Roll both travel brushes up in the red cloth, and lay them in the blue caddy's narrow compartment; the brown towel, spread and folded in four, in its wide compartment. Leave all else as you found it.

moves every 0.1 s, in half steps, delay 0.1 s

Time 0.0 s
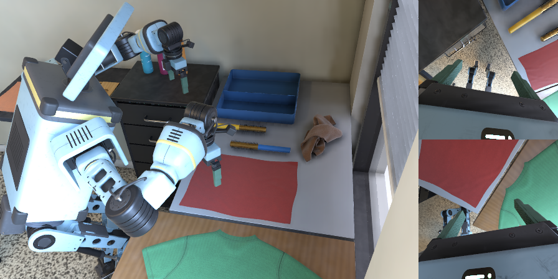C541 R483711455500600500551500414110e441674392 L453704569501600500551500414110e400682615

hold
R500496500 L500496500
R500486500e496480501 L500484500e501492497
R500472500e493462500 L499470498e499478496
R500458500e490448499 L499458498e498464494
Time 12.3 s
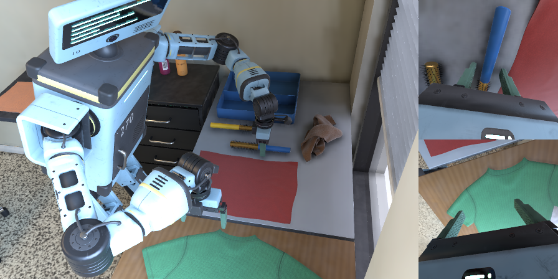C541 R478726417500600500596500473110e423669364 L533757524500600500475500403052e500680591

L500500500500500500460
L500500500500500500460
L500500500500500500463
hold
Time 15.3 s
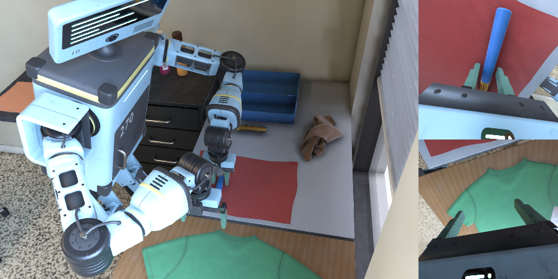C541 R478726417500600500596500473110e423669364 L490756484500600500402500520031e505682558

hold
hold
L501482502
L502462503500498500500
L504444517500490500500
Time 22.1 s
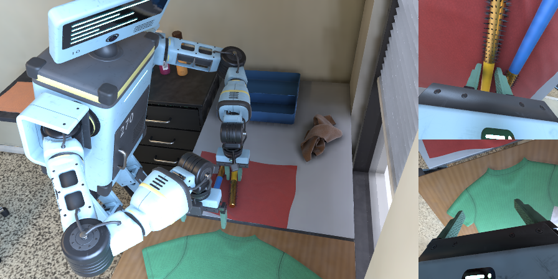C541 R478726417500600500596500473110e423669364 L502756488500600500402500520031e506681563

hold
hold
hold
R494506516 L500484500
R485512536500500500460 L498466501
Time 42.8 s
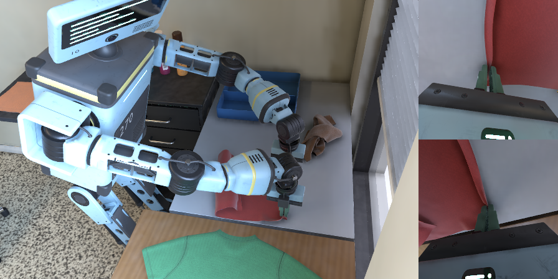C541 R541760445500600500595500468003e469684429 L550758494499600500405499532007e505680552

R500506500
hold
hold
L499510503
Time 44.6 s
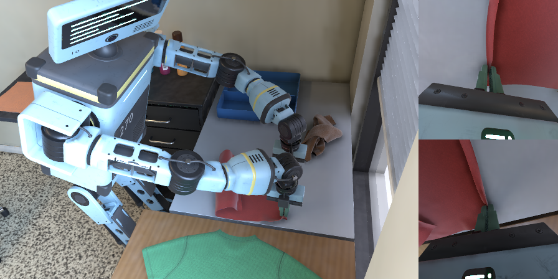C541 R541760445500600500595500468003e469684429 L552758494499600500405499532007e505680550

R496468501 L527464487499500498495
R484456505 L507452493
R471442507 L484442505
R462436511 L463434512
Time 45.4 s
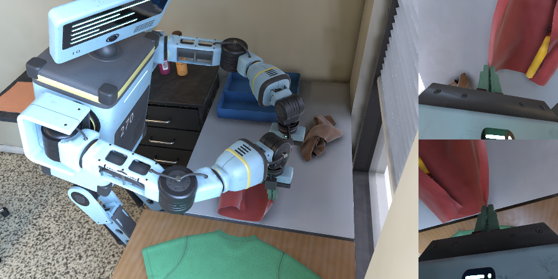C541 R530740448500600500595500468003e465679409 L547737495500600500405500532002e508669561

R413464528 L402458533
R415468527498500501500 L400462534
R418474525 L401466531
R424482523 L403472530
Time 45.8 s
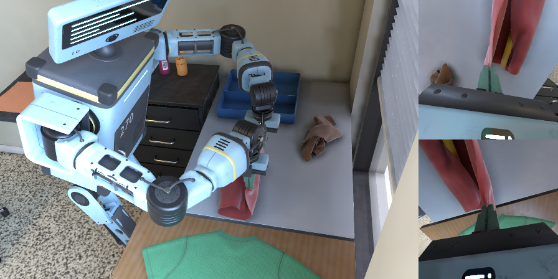C541 R514731453500600500595499468003e460676398 L529728500500600500405500532002e507664576

R430490521 L403478530e492486536
R433496522501500502500 L404482529
R435502521e491504489 L406488528
R439506520 L410498527
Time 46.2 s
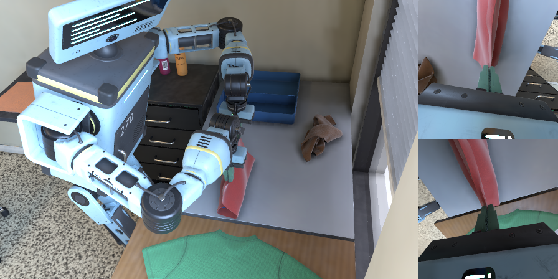C541 R497727459501600499595499468003e458678394 L505722508500600500405500532002e506661585

R444522520 L416518526
R446542516 L427544524
R452558514 L437564520
R458566513 L446576516
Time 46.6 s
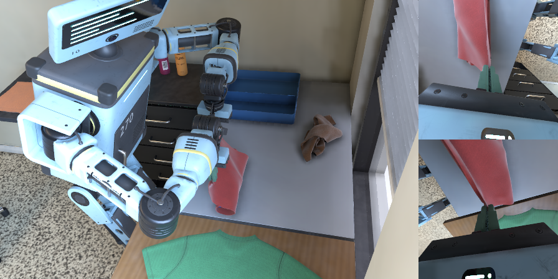C541 R484732464500600500595500468003e455681393 L487726513500600500405500532002e504665589

R464570511 L457582514
R474566507500502500500 L469580511e492544495
R482560505 L479574509e492538495
R488556503 L484570505e490538495
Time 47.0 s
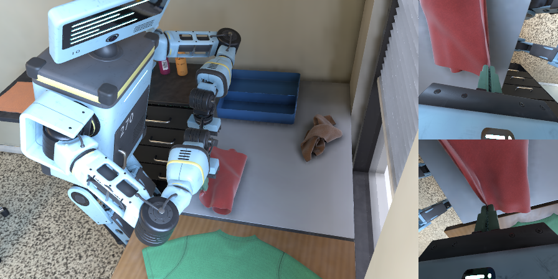C541 R476745466500600499595500468003e452690394 L478740515499600500405499532002e503675588

R494544502 L489556505
R496530501500500500514 L493540504502500499514
R497518499500500500512 L497522502502500499513
L500508500
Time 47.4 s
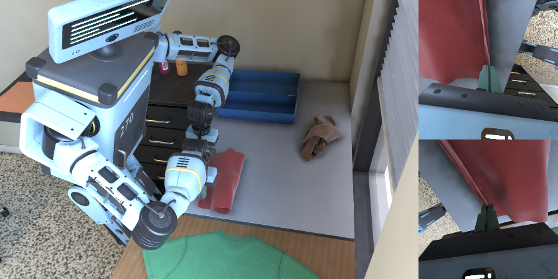C541 R474756467500600499595500467006e450695395 L475754517499600500405499532002e501682588

L502502499
hold
hold
hold
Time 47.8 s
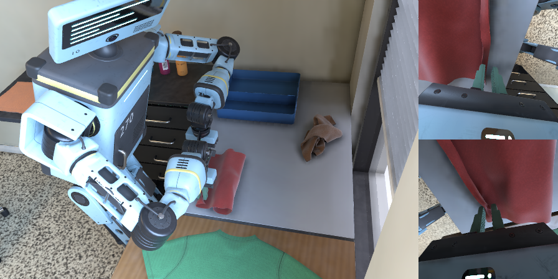C541 R474757467500600499595500467015e450695395 L475755517500600501405499532015e501682587

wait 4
L502500499
hold
hold
R492498503 L492498503
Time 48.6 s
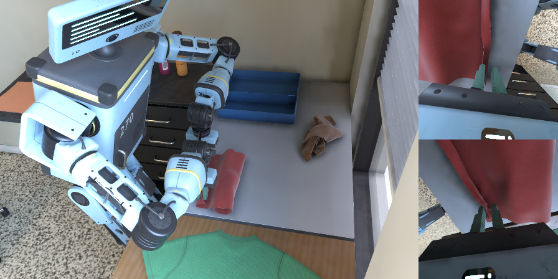C541 R474757467500600499595500467015e450695395 L475756517500600501405499532015e501682587

R484494505 L483494506
R476480506 L475478509
R472462504 L474462507
R479442490 L488448493
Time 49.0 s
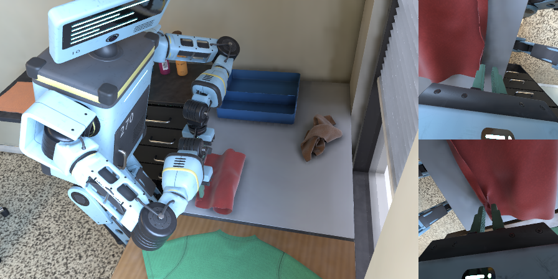C541 R470754468500600499595500467015e450695395 L471752518500600501405500532015e500682588

R488434470 L506442477500498500540
R498440442 L531454452500496500540
R506452417e461450430 L552474430501496502540e522476445
R511462400 L565486417501496502540
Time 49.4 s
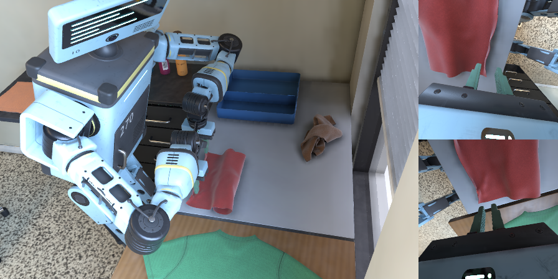C541 R468740459500600500594500467015e448688388 L475742511500600500405500530039e503678583

R513464391 L571490411500494500540
R512466390 L570494414499494498540
R513466391 L566494419499494498527
R513468391 L552496437
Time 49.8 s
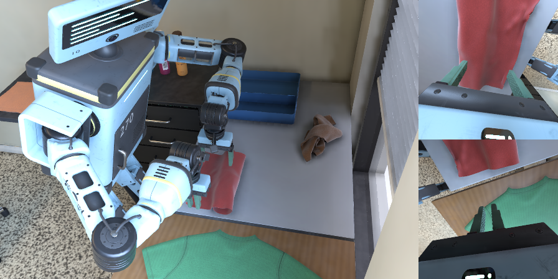C541 R471732435500600500594500467015e433678372 L490740492499600501404499527097e507675569

R513466391 L537498454499496498500
R513468399 L520498475
R512470409
R509478430 L503500501
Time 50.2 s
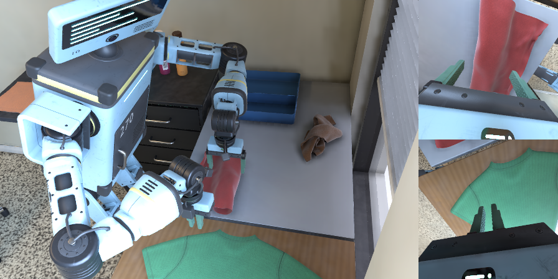C541 R473725412500600500594500467015e418670362 L497739483500600501403499524102e507675560

R506486453
R505494478e492488495
R503498493
hold
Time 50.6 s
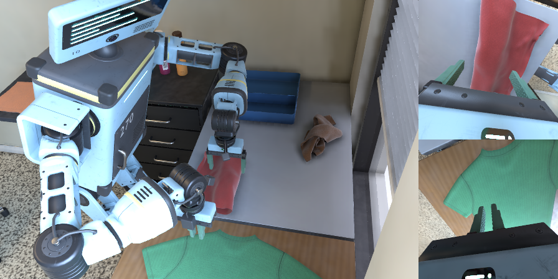C541 R474722404500600500594500467015e412667360 L497739484500600500403500524102e507675560

hold
R500500500500498500500 L498512501
L498526501e498506497
L498542501
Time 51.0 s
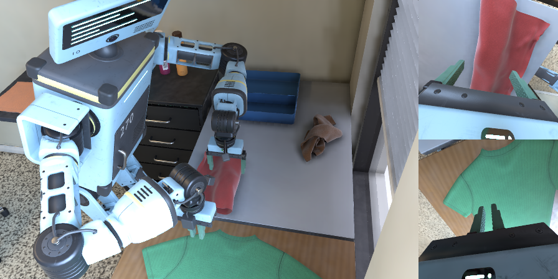C541 R474722404500600500595500468015e412666360 L497740484500600500403500524102e507675560

L500554500
L498562501
L498560501
L498546501
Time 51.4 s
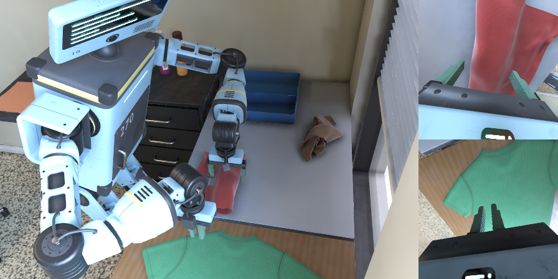C541 R474722404500600500595500468015e412666360 L497751484500600500403500524102e506680559

L499530498
L500514500
hold
L500500500
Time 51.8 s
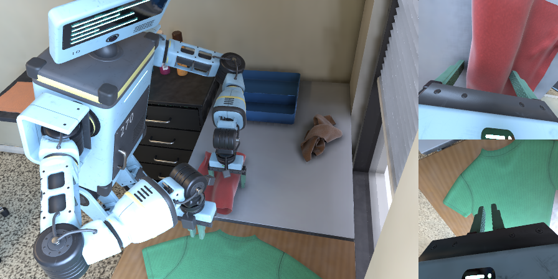C541 R474722404500600500595500468015e412666360 L497758484500600500403500524102e504684558

L500500500500500500493
hold
hold
L500500500500500500493
hold
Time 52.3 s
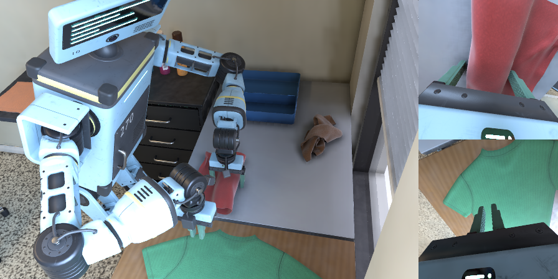C541 R474722404500600500595500468015e412666360 L497758484500600500403500524095e504684559

L500500500500500500493
hold
L500500500500500500493
hold
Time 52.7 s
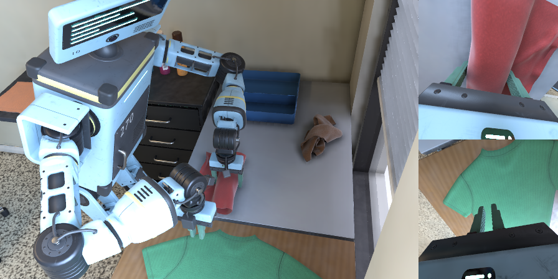C541 R474722404500600500595500468015e412666360 L497758484500600500403500524081e504684559

L500500500500500500493
hold
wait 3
L500482500
L500458500500502500500
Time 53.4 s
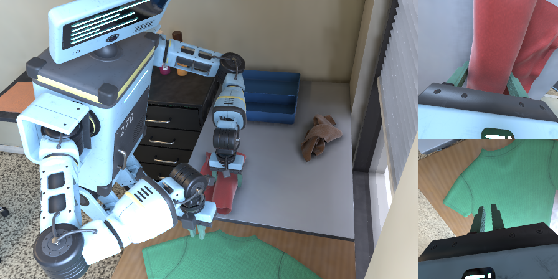C541 R474722404500600500595500468015e412666360 L496758484500600501403500524076e504684559

L505432508500508500500e513458513
L511420521500516500500e515448526
L520432549500534500500e510450553
L529454574501554502500e504458576
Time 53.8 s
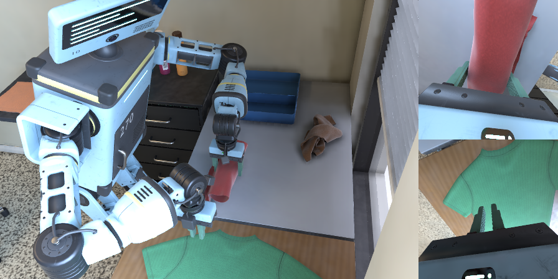C541 R474722404500600500595500468015e412666360 L498743487500600500406500534076e507677562

L538472595501568502500e497464595
L542484604499576503500e487470601
L542488609498580501500e478472605
L544486608500580500500e472470600
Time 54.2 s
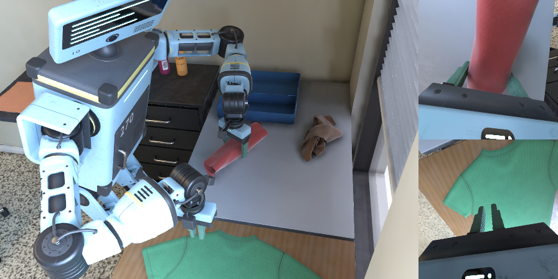C541 R474722404500600500595500468015e412666360 L506738508499600500435500576076e506669581

L542488609500580500500e466474594
L544488608500580500500e460476588
L541490607500576500493e454480583
L540492605500570500500e450484578
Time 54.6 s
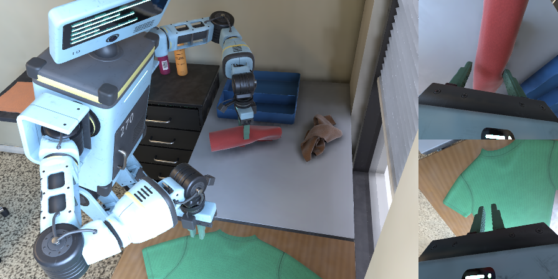C541 R474722404500600500595500468015e412666360 L516735532500600500489500599070e498663603

L535500606500554500493e449490569
L527504585500530500493
L516502542500512500500
L503502508501502502493
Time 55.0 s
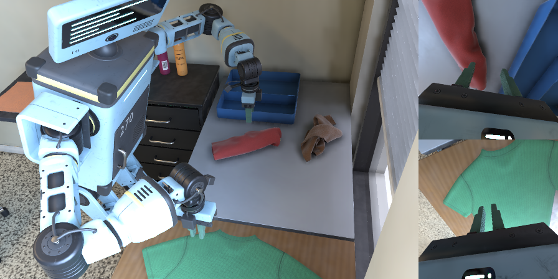C541 R474722404500600500595500468015e412666360 L523735552500600500522500598057e488660617

hold
L501500497502500499493
hold
L500500500500500500493
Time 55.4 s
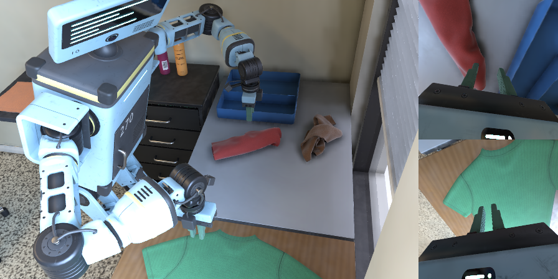C541 R474722404500600500595500468015e412666360 L523735552500600501523499597043e487661618

hold
L500500500500500500493
hold
L500500500500500500493
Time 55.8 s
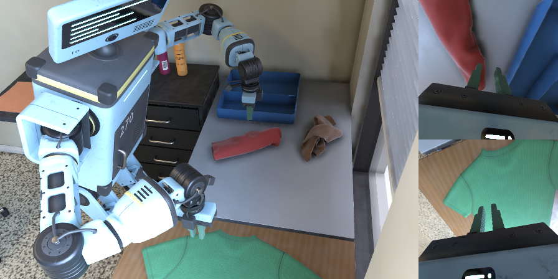C541 R474722404500600500595500468015e412666360 L523735552500600501523499597029e487661618

hold
L500500500500500500493
hold
L500500500500500500495
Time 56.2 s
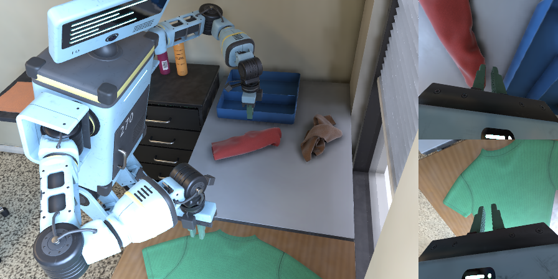C541 R474722404500600500595500468015e412666360 L523735552500600501523499597015e487661618

hold
L500500500500500500497
hold
L499500498500500500518
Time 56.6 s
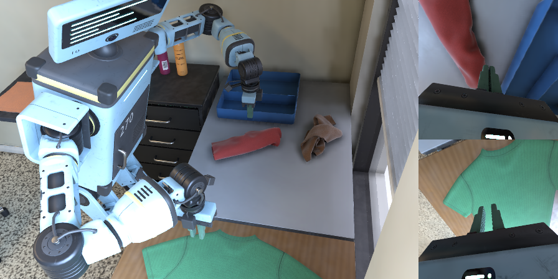C541 R474722404500600500595500468015e412666360 L523735552500600501523499597002e487661618

L498502494500496500500
L496506486500490500540
L492508477500482500540
L488512467500474500540
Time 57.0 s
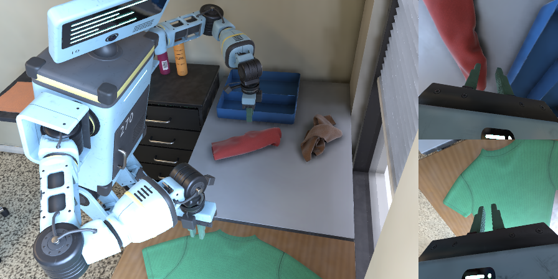C541 R474722404500600500595500468015e412666360 L522736550500600501517499598041e488661617

L487514461500470500540
L485514459500468500540
L486514457500468500531
L487516458500470500500
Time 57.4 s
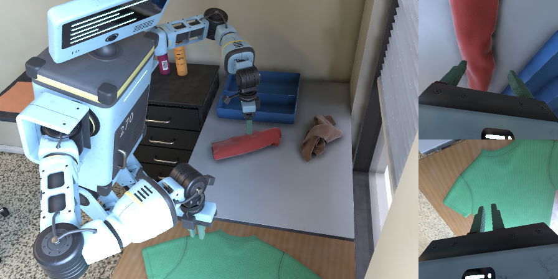C541 R474722404500600500595500468015e412666360 L520738542500600500498500600092e492663612

L487518461499470498500
L487522465499472498500
L491534475500482500500
L495546484500488500500e510518479
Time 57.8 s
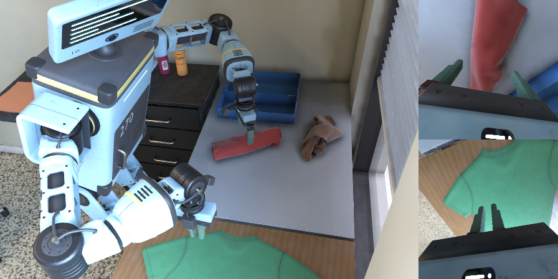C541 R474722404500600500595500468015e412666360 L516743533500600500474500596108e496667606

L498556494e506520484
L499554498
L500542500
L500528500
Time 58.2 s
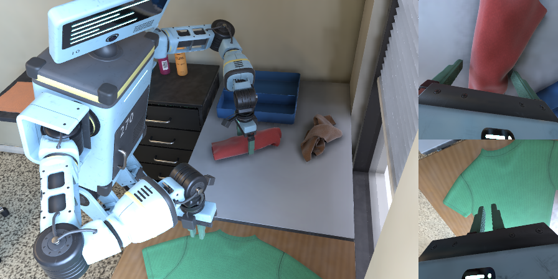C541 R474722404500600500595500468015e412666360 L516754532500600500470500595108e497671602

L500514500
hold
hold
L500500500500500500460
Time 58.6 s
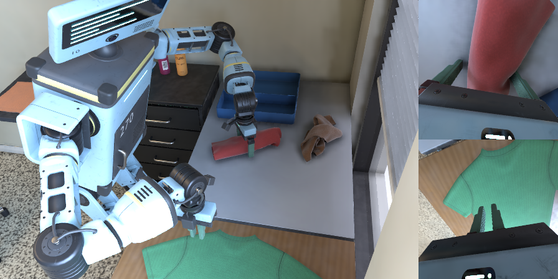C541 R474722404500600500595500468015e412666360 L516758532500600500470500595108e497673601

L500500500500500500460
L500500500500500500460
L500500500500500500460
L500500500500500500490
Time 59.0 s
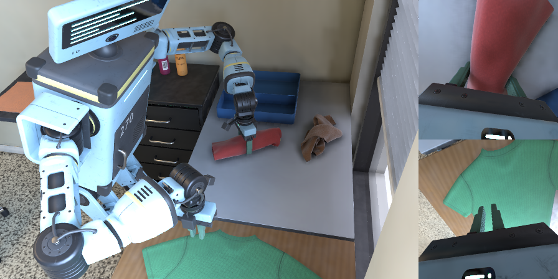C541 R474722404500600500595500468015e412666360 L516758532500600500470500595064e497673601

L500500500500500500490
L500500500500500500490
L500500500500500500490
L500500500500500500490
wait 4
L500482500
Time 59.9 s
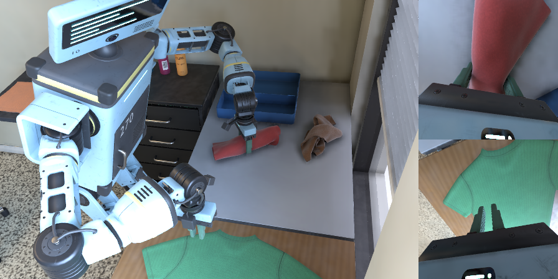C541 R474722404500600500595500468015e412666360 L516758532500600500470500595061e497673601

L501460502
L503434505500506500500
L503418512500514500500
L509422528500532500500
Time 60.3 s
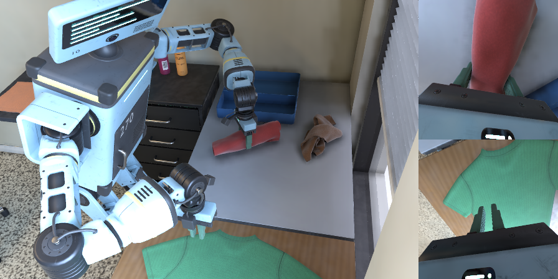C541 R474722404500600500595500468015e412666360 L516750532500600500472500596061e497670603

L512440545500548500500e478460540
L517458558498556501500
L520474571500556500500
L520490582500542500500
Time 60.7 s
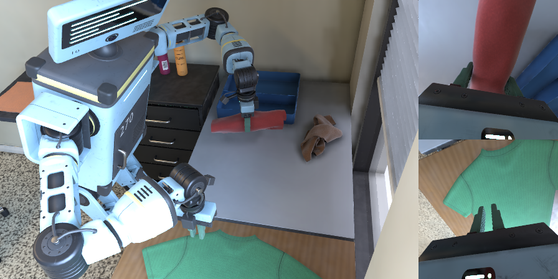C541 R474722404500600500595500468015e412666360 L519736541500600499503501600061e492662612

L523500590500524500500
L524510596
L524516596
L524518596
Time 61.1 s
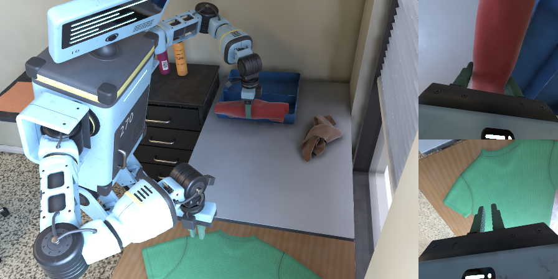C541 R474722404500600500595500468015e412666360 L523736560500600500524500597061e482661623

L525518593
L521524580e474496519
L516532561
L511542538
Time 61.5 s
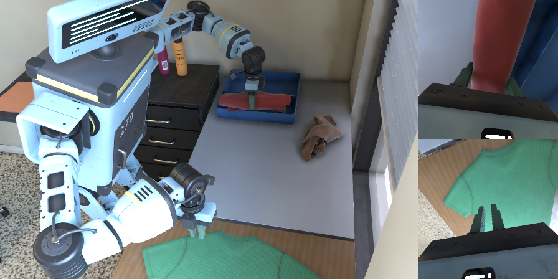C541 R474722404500600500595500468015e412666360 L528740580500600500524500597061e474661630

L504552524
L504550517
L504546517
L503536512
